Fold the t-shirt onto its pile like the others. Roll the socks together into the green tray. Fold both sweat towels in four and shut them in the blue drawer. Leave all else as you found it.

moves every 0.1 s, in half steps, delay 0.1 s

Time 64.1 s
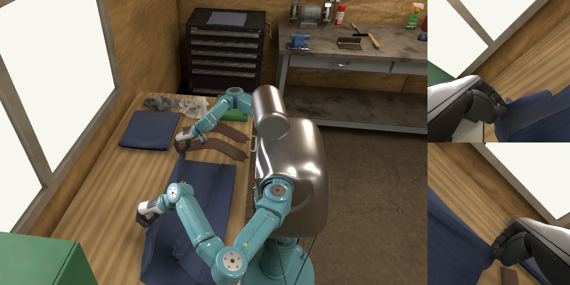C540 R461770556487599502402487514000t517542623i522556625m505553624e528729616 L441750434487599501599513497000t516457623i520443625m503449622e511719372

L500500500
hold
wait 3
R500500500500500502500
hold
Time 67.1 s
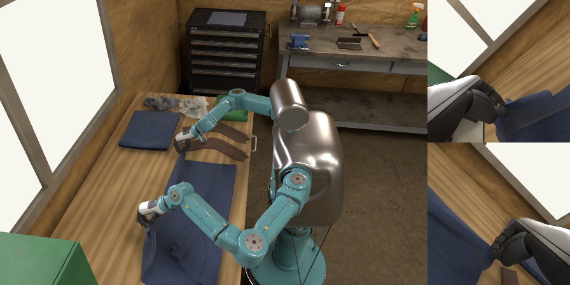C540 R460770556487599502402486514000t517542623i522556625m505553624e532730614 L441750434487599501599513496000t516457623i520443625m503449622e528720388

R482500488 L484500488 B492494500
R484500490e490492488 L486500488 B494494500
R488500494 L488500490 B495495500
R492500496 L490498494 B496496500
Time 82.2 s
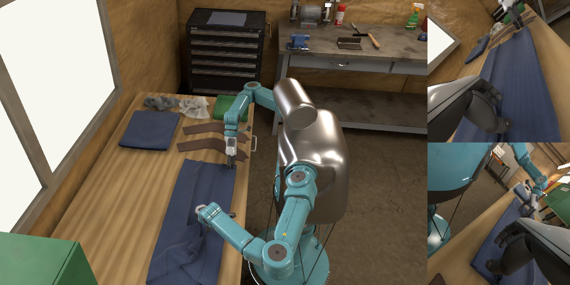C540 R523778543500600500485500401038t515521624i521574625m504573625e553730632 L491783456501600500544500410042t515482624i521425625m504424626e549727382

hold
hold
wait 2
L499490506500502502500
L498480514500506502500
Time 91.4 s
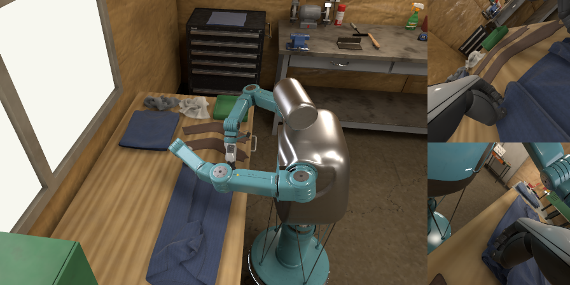C540 R523787541500600500486500401003t516540622i521557624m504559624e552734631 L468787550500600500486500401003t516459622i521441624m504441624e509734475

Rt505531483i500479490m501490496 Lt504469483i499522490
Rt504532482i499478489m501489495 Lt504468482m501511495
Rt504532482i497478490 Lm500512495
Rm500489495 Li502522490
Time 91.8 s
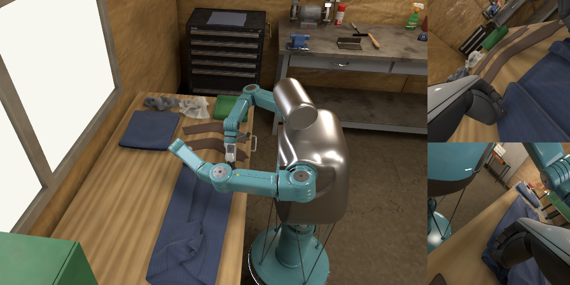C540 R523787541500600500486500401002t516541622i521557624m505558624e552734631 L468787550500600500486500401002t515459622i518442624m505442624e509734474

Rt505532482i500477489 Lt506468482
Rt505533482m500489495 Li503522490
Lt505467482
hold
Rm501488495
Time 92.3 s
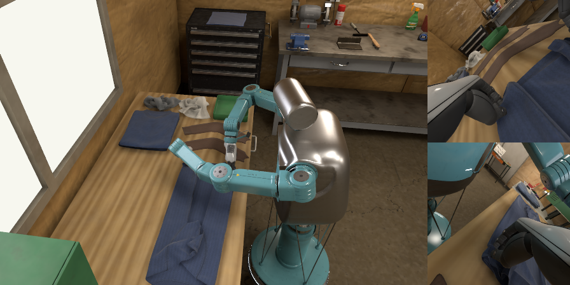C540 R523787541500600500486500401001t515541623i520557624m504557624e552734631 L468786550499600500486500401001t516458623i520442624m505443624e509734474

Li500523490m500511495
Li500523489
Li500524489
R500506502 L500510500
R500504502 L500508500
R498498502 L500502498t505466481m500511495
R498492500 L500496498e495488493
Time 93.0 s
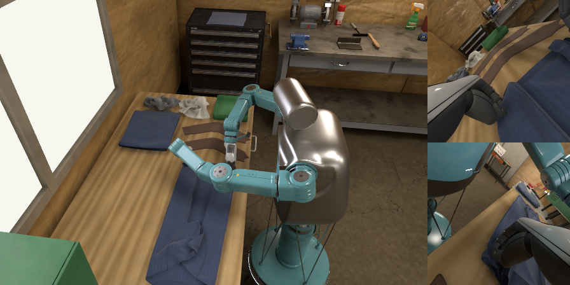C540 R523786541500600500486500401001t515541623i520557624m504557624e552734631 L468786550500600500486500401001t515459623i519442625m505444624e509734475

R498486498t505534481 L499490496e495484491
R499480496 L499482494500500500500
R499474496i499476488 L501476494m501511494
R499472494 L499474494i501525488
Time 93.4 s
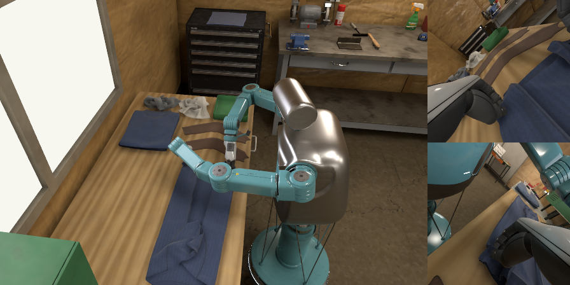C540 R522783541501600500486501401001t515541623i520557624m504557625e552733631 L468784549500600500486500401000t515458623i519442625m504444624e508731473

R499472492m501488494 L497472492
R498470488i498476489 L498468488
R496466483 L498466484
R497464479i498476488 L496464481
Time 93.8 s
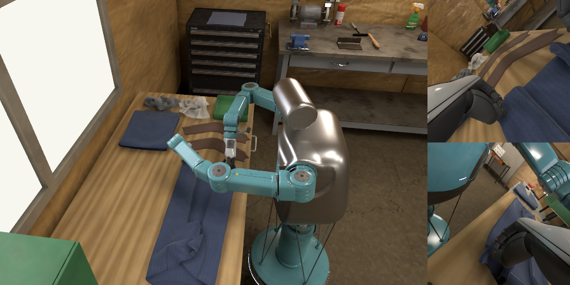C540 R522777539500600501486501401001t516541623i521556625m504557625e550730630 L468777547500600500486500401000t516458623i520442625m505444624e507728470

R495460477t505535481m500488494 L495460477
R495458475 L497460475
R497460473 L495460475
R497466475m501487494 L495464477
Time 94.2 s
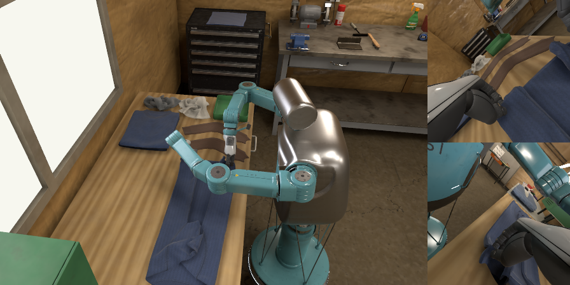C540 R521768534501600501486501401001t515541623i520556625m503557625e545727626 L467769543499600500486500401000t516458623i520442625m505444624e505725465

R496476483t505535480i499475487 L496474483
R497484490 L499484490
Rt505536480 L501494494
R500498498
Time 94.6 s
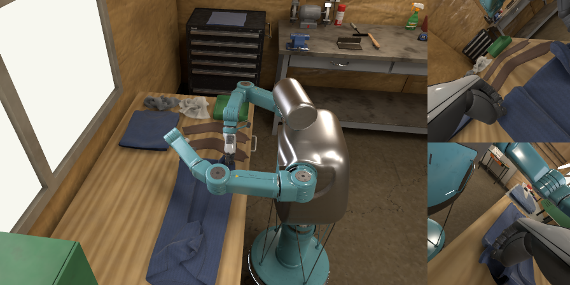C540 R520763531501600501486501401000t515541623i521556625m503556625e541724623 L466764539500600500486500401000t516458623i520442625m505444624e504722462

hold
hold
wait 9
R500494498e498490498 L498492498
R499484494e495484495 L499484494
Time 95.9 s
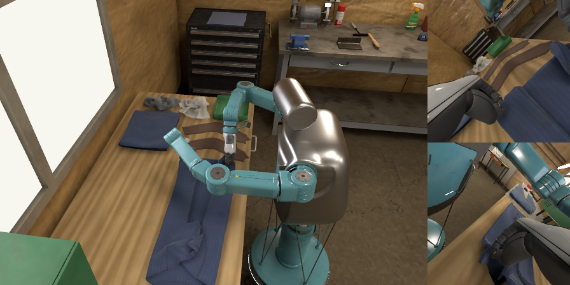C540 R521763531501600501486501401000t515541623i521556625m503556625e541724623 L466764539500600500486500401000t516458623i520442625m505444624e504722461

R498470486 L498470486
R497460477 L497460479e498474484
R496450471 L494448471e499466480
R494444467 L494442467
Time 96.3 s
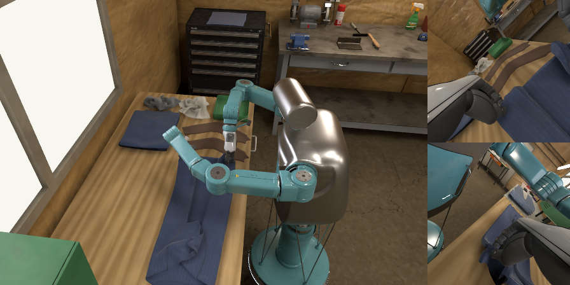C540 R520758528501600501486501401000t515541623i521556625m503556625e539720621 L466758537500600500486500401000t516458623i520442625m505444624e504719459

R495444463 L493442463
R493446461 L491444461
R493448459 L491448457
R491450457 L492450455
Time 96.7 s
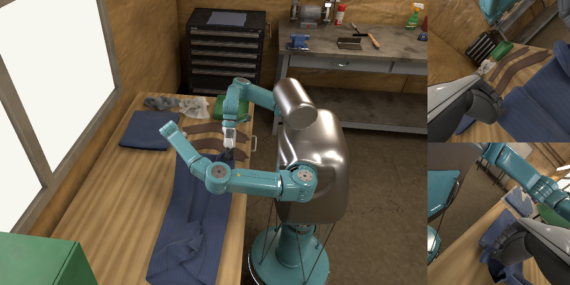C540 R519746520501600501486501401000t515541623i521556625m503556625e533713613 L464746529500600500486500401000t516458623i520442625m505444624e504713454

R492452453498498500500 L492452453
R492454451 L492454453
R494460453 L492458455
R493466459500500502500e489466460 L493466459
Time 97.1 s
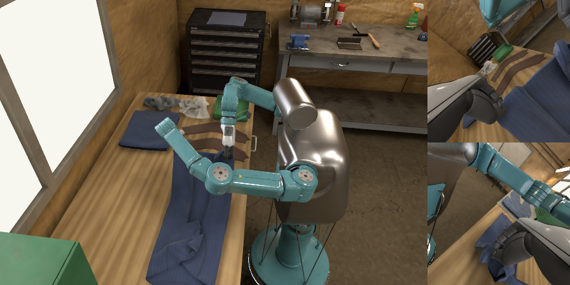C540 R517736511501600500486500401000t515541623i521556625m503556625e528707603 L462736519500600500486500401000t516458623i520442625m505444624e504708449

R494476471e493476473 L494476469
R496486481 L496486481
R499494492 L499494492
Le500492498
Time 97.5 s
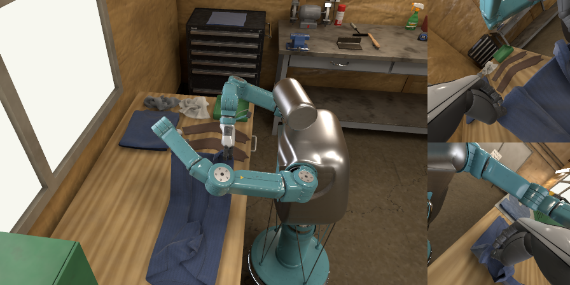C540 R516731504500600500486500401000t515541623i521556625m502556625e527702597 L461731512500600500486500401000t516458623i520442625m505444624e505706446

hold
hold
hold
hold
B500502500
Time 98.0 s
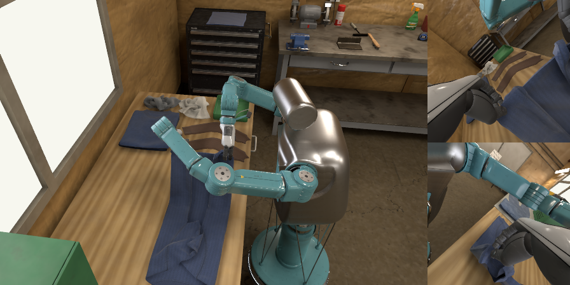C540 R516731504500600500486500401000t515541623i521556625m502556625e527702596 L461731512500600500486500401000t516458623i520442625m505444624e505705446

B500510500
B501522500
B501535499
B501546499
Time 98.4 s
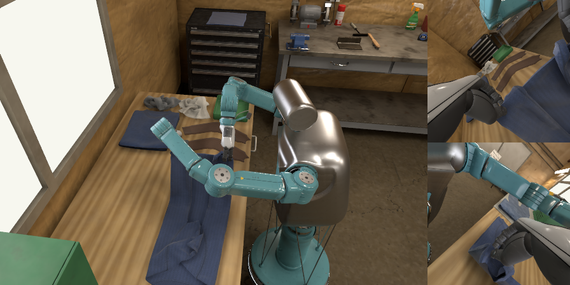C540 R515731500500600500486500401000t515541623i521556625m502556625e526702592 L461731509500600499486499401000t516458623i520442625m505444624e504705441

B502554499
B502560500
R498500498 B502564499
B502564499
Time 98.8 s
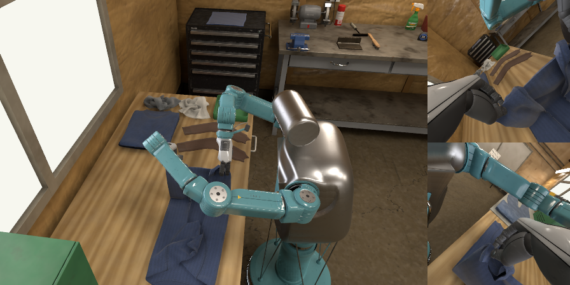C540 R512731478500600500486500401000t515541623i521556625m502556625e522702570 L457731486500600500485500401000t516458623i520442625m505444624e500705419

B502562499
B502558499
B501551499
B501542500
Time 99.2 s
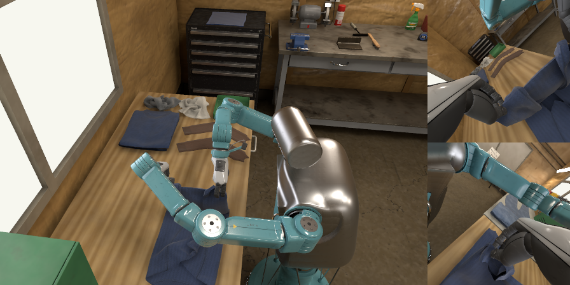C540 R507731451500600500486500401000t515541623i521556625m502556625e518702543 L452731459500600500485500401000t516458623i520442625m505444624e496705393

B501532500
B501520500
B500508500
hold
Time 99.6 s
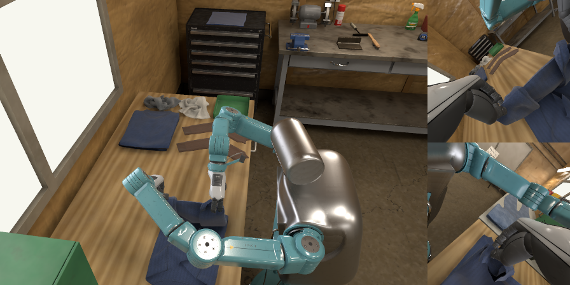C540 R504731436500600500486500401000t515541623i521556625m502556625e515702529 L449731444500600500485500401000t516458623i520442625m505444624e493705378

hold
hold
hold
hold
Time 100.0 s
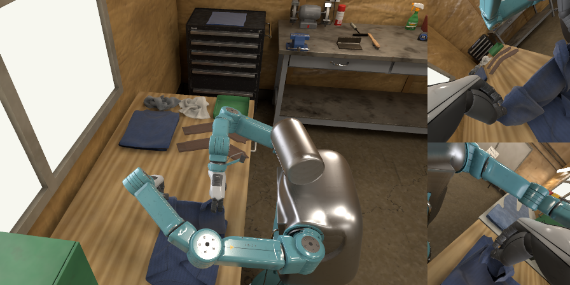C540 R504731436500600500486500401000t515541623i521556625m502556625e516702529 L450731445500600500485500401000t516458623i520442625m505444624e493705378

hold
hold
E499500
E488502
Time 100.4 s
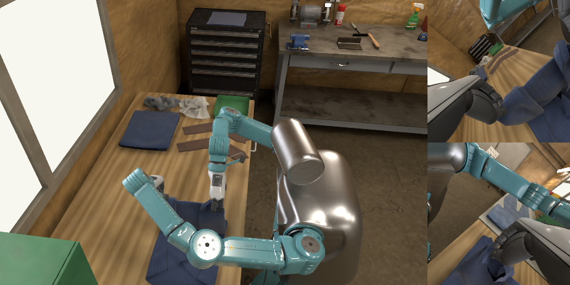C540 R504731436500600500486500401000t515541623i521556625m502556625e515702529 L450731445500600500485500401000t516458623i520442625m505444624e493705378

E470506
E458509
E463508
hold
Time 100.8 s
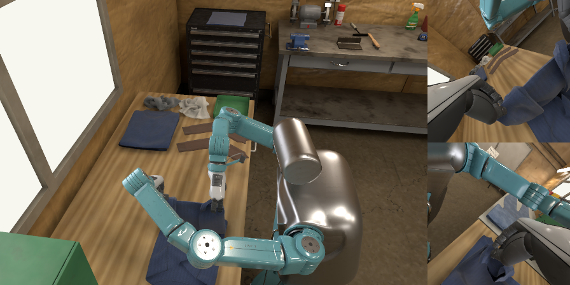C540 R504731436500600500486500401000t515541623i521556625m502556625e515702529 L450731445500600500485500401000t516458623i520442625m505444624e493705378

hold
hold
hold
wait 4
R500504494 L500504494
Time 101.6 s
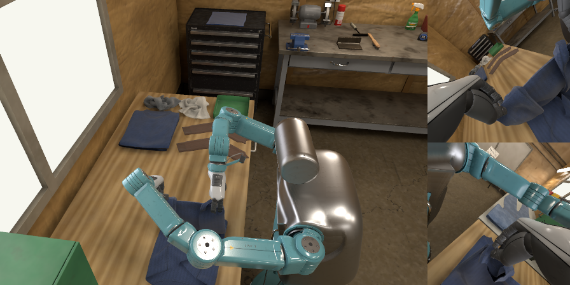C540 R504731436500600500486500401000t515541623i521556625m502556625e515702529 L450731445500600500485500401000t516458623i520442625m505444624e493705378

R497510486502500500500 L497510486502500500500
R495520474504500500500 L494520472504500500500
R492530462506500500500 L494530462506500500500
R491538454508500500500 L493538454508500498500
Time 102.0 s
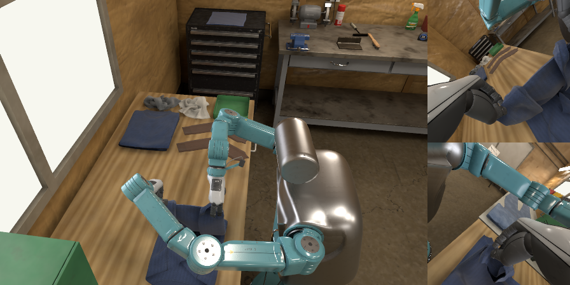C540 R504734432500600502486502401000t515541623i521556625m502556625e514702526 L449734441500600502485502401000t516458623i520442625m505444624e493707375

R491542448508500500500 L491542450508498498500
R491544450508500500500 L491544448508498498500
R493544452508500498500 L493544450508500500500
R493542454508500500500 L493544454508500500500
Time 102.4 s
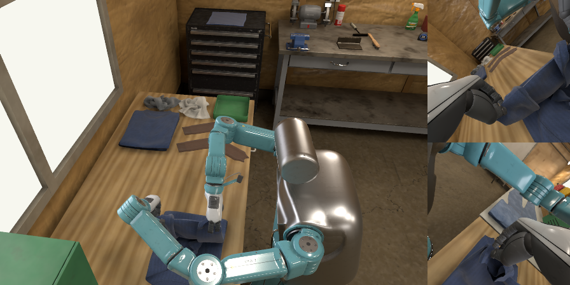C540 R502742422501600508486508401000t515541623i521556625m502556625e511704514 L447743431501600507486508401000t516458623i520442625m505444624e494715365

R492542456508500500500e495504448 L494542458508500498500
R492544460508500500500e499494454 L494542462508500498500
R494544464508500500500 L492544462508500500500
R494542466508500500500 L494544464510500499500
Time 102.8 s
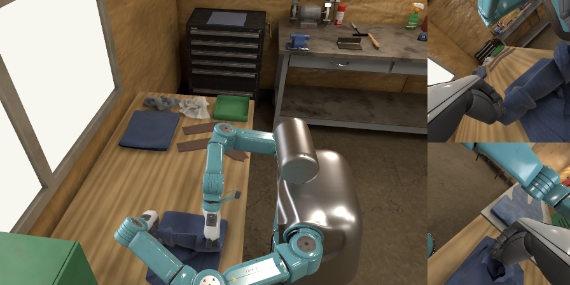C540 R500752414502599514486515402000t515541623i521556625m503556625e510705503 L446751423502599514486514402000t516458623i520442625m505444624e496722357

R492542466508500500500 L494544466510500497500e511524477
R492542468510500499500 L494544468510500497500e511522479
R494542470510500499500 L494542470510500499500
R494542472508500500500 L494542472508500500500
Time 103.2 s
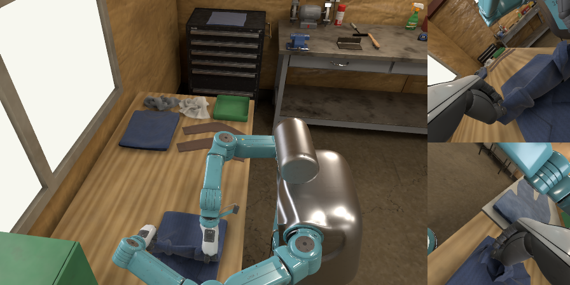C540 R499761407503598521487522403000t515541623i521556625m503556625e510708493 L445761416503598521486521403000t516458623i520442625m505444624e499727352

R495542474506502500500 L495542474506500500500
R497540480504500500500 L497540480504500500500
R497538484502500500500 L497538484
R497536488 L497536488
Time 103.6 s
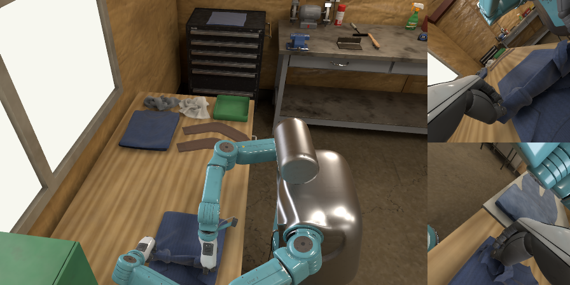C540 R498769402504597525486526404000t515541623i521556625m503556625e511712484 L444769411503597525486525404000t516458623i520442625m505444624e500732350

R497534490 L497534490
R500530492e502526492 L500530494
R500526496e502528496 L500524496
R500518498e500526498 L500518498
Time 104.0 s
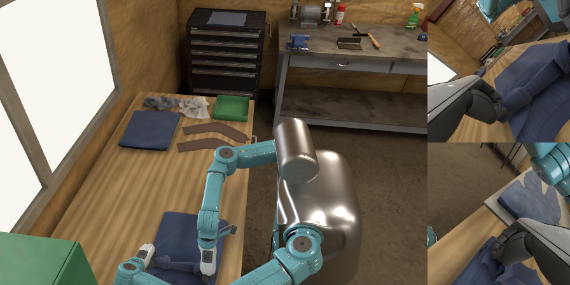C540 R498776400504597525486526404000t515541623i521556625m503556625e511717482 L444776409503597525486525404000t516458623i520442625m505444624e501736350

R500512500e500520500 L500512498
L500506500
hold
hold
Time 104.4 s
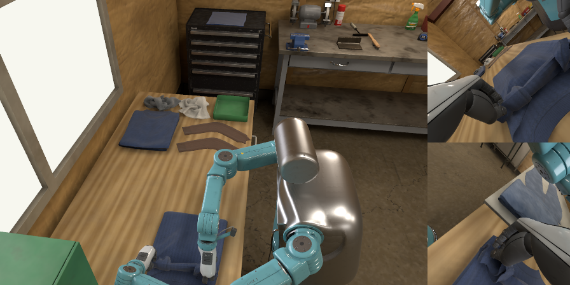C540 R498778400504597525486526404000t515541623i521556625m503556625e512721482 L444778409503597525486525404000t516458623i520442625m505444624e501737351

hold
L500500500502500498500
hold
L500500500500500500500
hold
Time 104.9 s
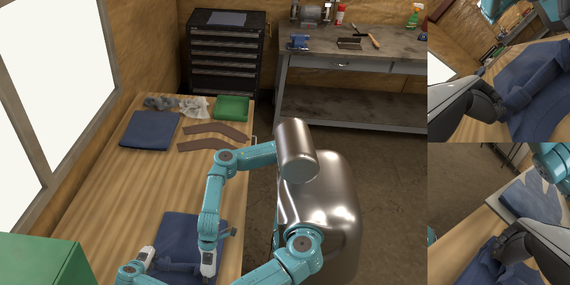C540 R498778400504597525486526404000t515541623i521556625m503556625e512721482 L444778409504597526486526404000t516458623i520442625m505444624e501737351

hold
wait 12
Rt505535480i498475488
R500502500498500500500t503527487i499481492m502491496 L500502500498500500500t503475488i500520492m500508497
R500502498496500500500t501509496i499493497m502497498 L500502500496500500500t500493497i501508497m500501499
